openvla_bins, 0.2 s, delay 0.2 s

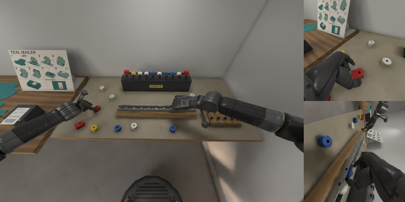R 149 31 649, 0 7 100, -100 1 0, 27, tips 16 17 124, 15 76 126, 6 44 65, -10 42 57, -22 41 52. L -381 38 703, 33 27 90, 78 47 -43, 32, tips 15 -14 125, 15 -80 126, 6 -43 74, -10 -40 66, -22 -39 60. Base. Head 0 45. Camera 584, 0 -68 -73

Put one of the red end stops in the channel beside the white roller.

128 121 111 128 128 128 107 128 128 128 128 128 128 128 128 129 128 129 129 128 128 128 128 128 128 128 128 128 86 128 128 128 128 128 128 128 128 128 128 128 128 128 128 128 128 128 128 128 128
